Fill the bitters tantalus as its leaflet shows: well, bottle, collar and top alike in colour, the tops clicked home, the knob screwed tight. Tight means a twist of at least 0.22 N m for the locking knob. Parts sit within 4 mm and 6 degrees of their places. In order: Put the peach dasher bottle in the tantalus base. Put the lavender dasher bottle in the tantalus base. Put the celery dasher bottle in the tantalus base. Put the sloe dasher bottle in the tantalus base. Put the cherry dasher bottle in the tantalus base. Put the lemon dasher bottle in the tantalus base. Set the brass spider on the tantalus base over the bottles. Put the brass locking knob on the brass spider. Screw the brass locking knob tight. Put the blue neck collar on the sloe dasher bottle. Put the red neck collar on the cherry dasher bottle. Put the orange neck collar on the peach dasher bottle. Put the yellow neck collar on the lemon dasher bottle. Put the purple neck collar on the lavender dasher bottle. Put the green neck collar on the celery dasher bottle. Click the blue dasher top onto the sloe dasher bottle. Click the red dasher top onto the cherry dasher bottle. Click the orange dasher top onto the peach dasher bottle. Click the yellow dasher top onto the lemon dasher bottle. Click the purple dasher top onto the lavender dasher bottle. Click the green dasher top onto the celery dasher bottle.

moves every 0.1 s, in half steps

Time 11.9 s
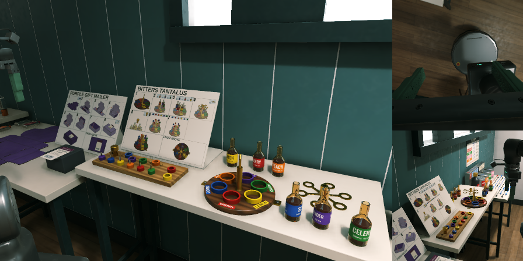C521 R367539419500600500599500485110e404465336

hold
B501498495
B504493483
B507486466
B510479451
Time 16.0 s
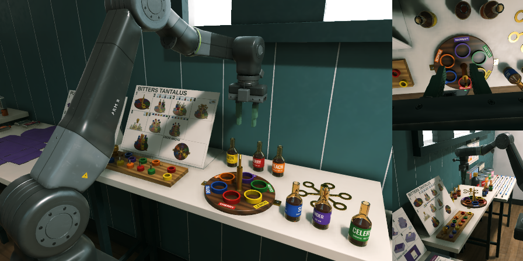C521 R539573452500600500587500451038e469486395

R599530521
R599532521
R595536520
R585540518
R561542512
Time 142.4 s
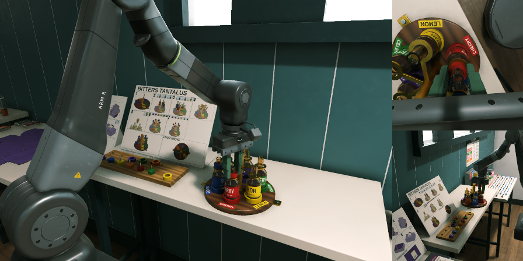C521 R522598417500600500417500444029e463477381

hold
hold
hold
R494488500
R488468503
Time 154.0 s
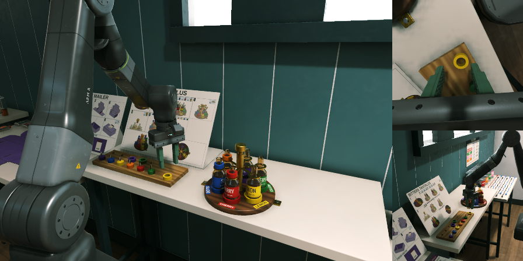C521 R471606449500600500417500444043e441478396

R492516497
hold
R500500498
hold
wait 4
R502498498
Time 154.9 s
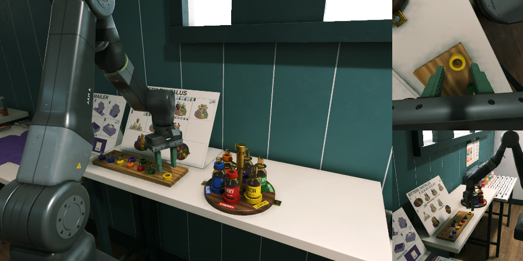C521 R470609449500600500417500444043e441479397

hold
hold
hold
R498522498
R498544498
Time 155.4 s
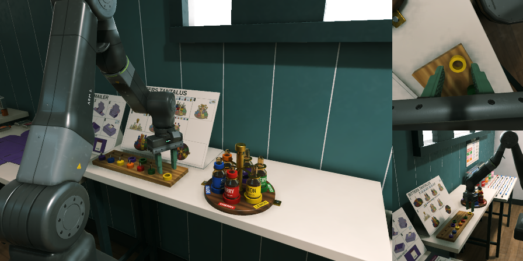C521 R470612449500600500417500444043e441480399

R498544498
R500530498
R500514496
hold
hold
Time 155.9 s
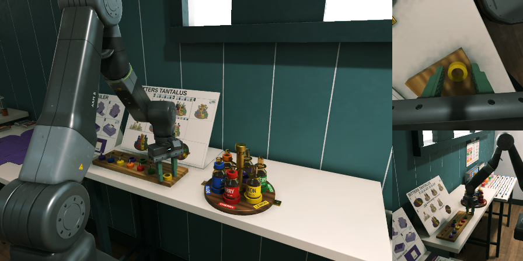C521 R470618449500600500417500444043e443483404

hold
R500500500500500500460
R498500498500500500460
R498498498500500500460
hold
hold
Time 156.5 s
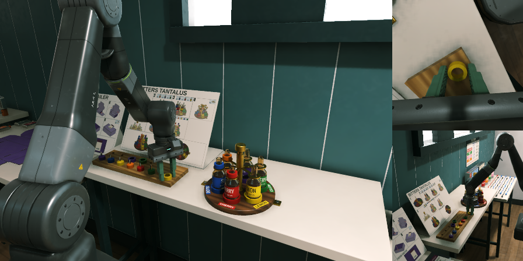C521 R470618449500600500417500444029e443483404

R500500498500500500490
R500496498500500500490
R504476496502500500490
R511452493
R530434478
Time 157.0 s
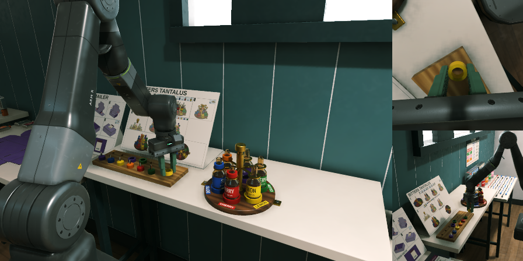C521 R472611448500600501418500443029e442481400

R552426467
R569428461
R575434455
R575438453498500498500
R575440453
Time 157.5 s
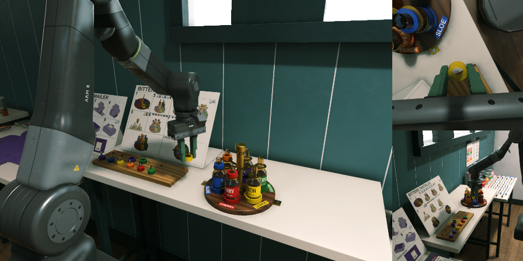C521 R491593437500600501418500443029e446474384

R577440453
R579442453
R581444455
R583448456
R587454456
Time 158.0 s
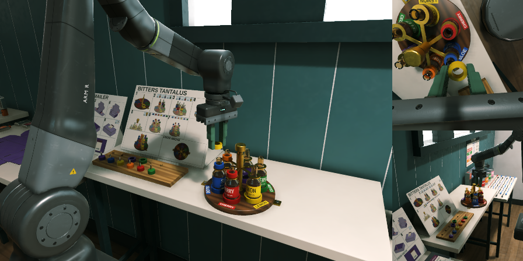C521 R514578425500600500417500444029e451472375

R589464460
R591478466
R588494472
R570512479
R547524485
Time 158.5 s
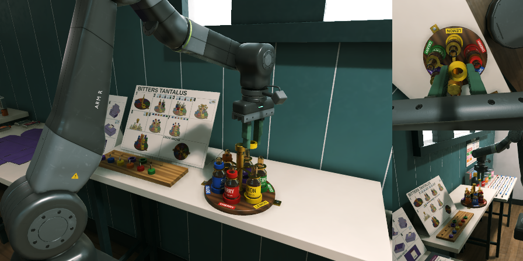C521 R535575417499600500418500443029e463475376

R522522494
R506512498
R498504498
R496500498
hold
hold
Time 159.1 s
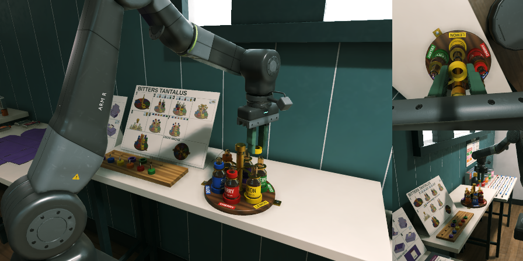C521 R538579416500600500417500444029e466477377

hold
hold
R496498500
hold
R496498500
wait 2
R498524500
R498546502
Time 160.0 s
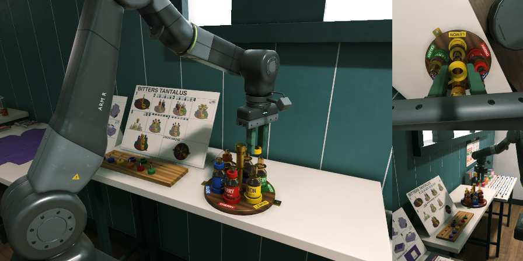C521 R538580417500600500417500444029e466477378

R498552502
R496544500
R496534500
R498528500
R498526498
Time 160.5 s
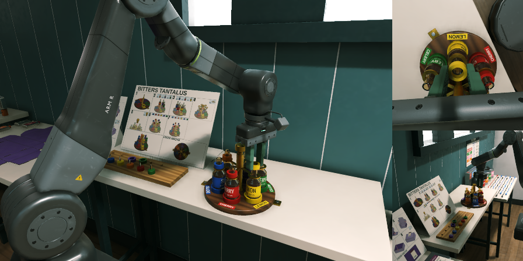C521 R537592417500600500417500444029e471480381

R498524498
R498520498
R498516498
R498508500
R496502500
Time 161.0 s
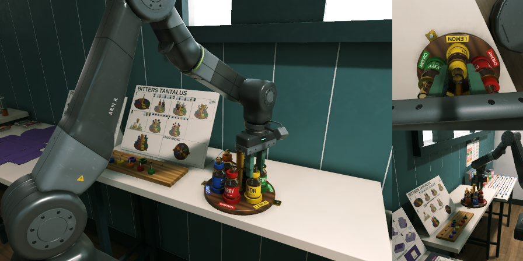C521 R538597417500600500417500444029e473482383

hold
hold
R498498498500500500514
hold
hold
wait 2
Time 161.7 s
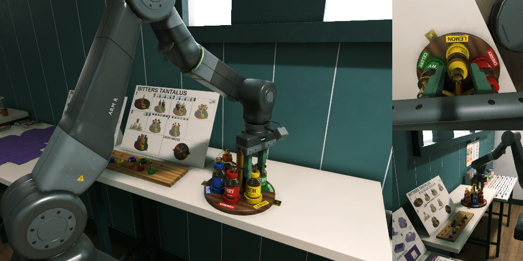C521 R537597417500600500417500444043e473482383

hold
R498494500
R494474500
R486452497
R461438489500496500500
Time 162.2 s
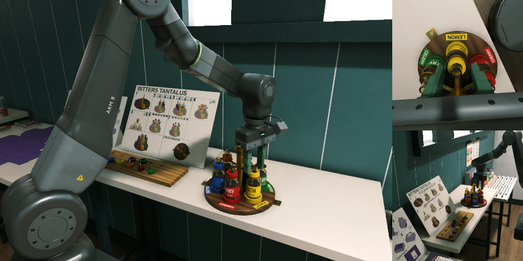C521 R536592417500600500418500443043e470480381

R435436484500492500500
R410454492500488500500
R399480509500486500500
R400500531500486500500
R404510550500486502500
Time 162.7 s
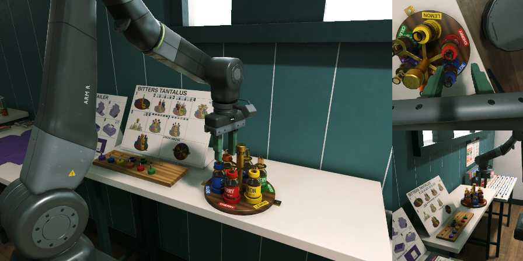C521 R516583417500600500423501436043e453471373

R408514560500486502500
R411516564500488500500
R413518566500488500500
R415520566500488502500
R417518567502488502500
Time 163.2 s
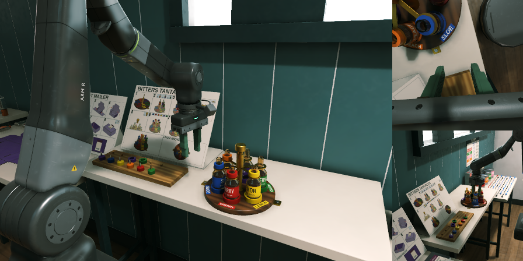C521 R490588436500600499433500426043e445472380

R417518569502488500500
R415518568502488500500
R415518568500488502500
R417518567500488502500
R417520567502488500500
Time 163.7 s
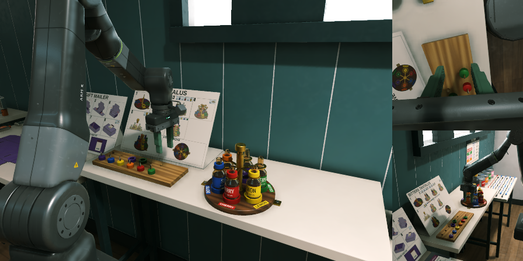C521 R467593455500600499441499419043e437475390

R417518567502486500500
R417518567502486502500
R417520567502488502500
R417522565500488500500
R422526563500488500500
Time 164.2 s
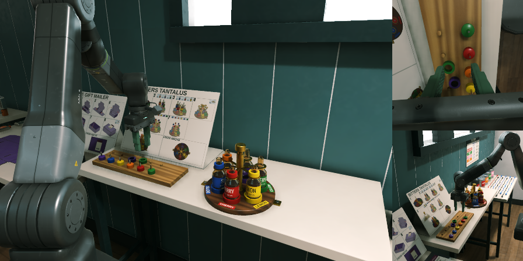C521 R444599473500600499452500412043e428482404

R430530557502490500500
R447534542502494502500
R464534526
R483526511502498500500
R496514502
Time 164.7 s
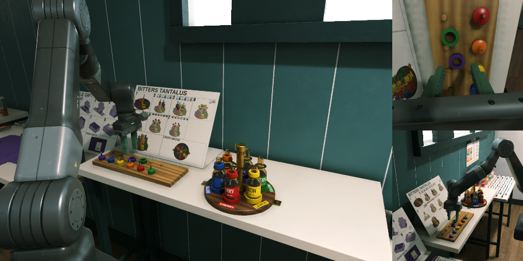C521 R431608484500600500457500410043e422489414

R500504498
R502500498
hold
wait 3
R502498496
R504498496
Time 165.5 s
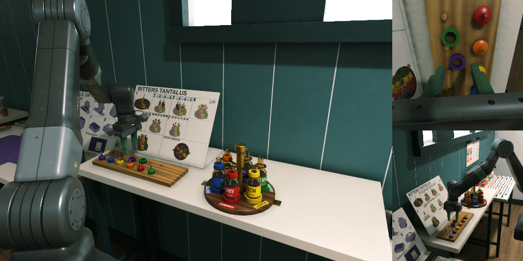C521 R432609484500600500457500410043e422490414

hold
hold
hold
R500522496
R500542498
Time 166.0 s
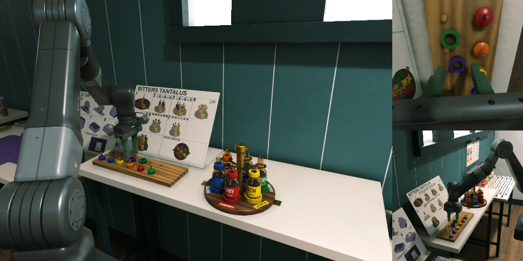C521 R432612484500600500457500410043e422490415

R500544498
R500530498
R502514496
hold
hold
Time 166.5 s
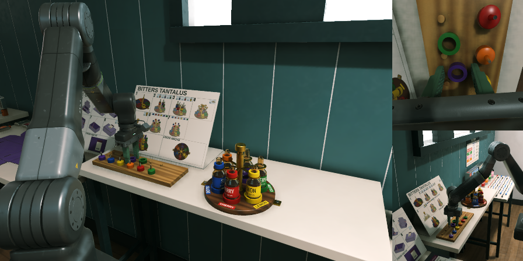C521 R432618484500600500457500410043e422494419

hold
R500498498500500500460
R500498498500500500460
R500498498500500500460
R500498498500500500469
R500494498
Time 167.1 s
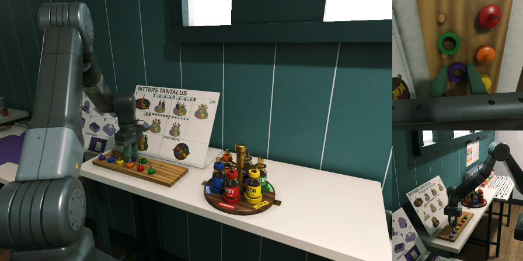C521 R432618484500600500457500410030e422494419

R504474496
R512454495
R539440489
R565438480
R584444472
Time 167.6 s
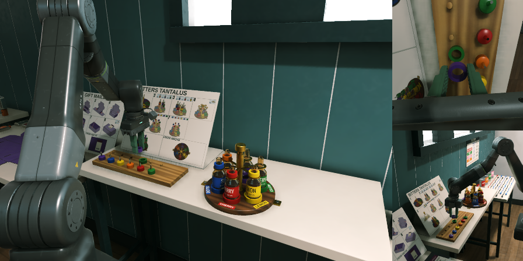C521 R442605481500600500457500410030e426488412

R591454466
R593462462
R593466462
R595466462
R595466460
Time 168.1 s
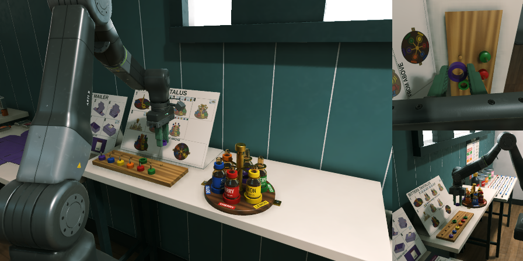C521 R468595472500600500457500410030e438482403

R595466460
R593468462
R593468462
R593468462
R595466462
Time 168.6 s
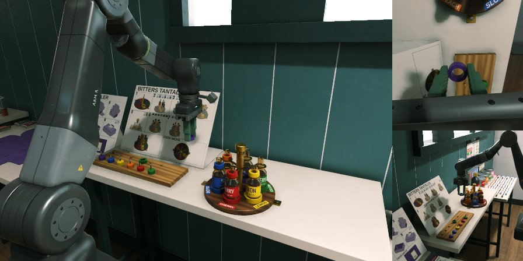C521 R493586461500600500457500410030e448480396

R593468462
R593468460
R593468460
R593470462
R593472462
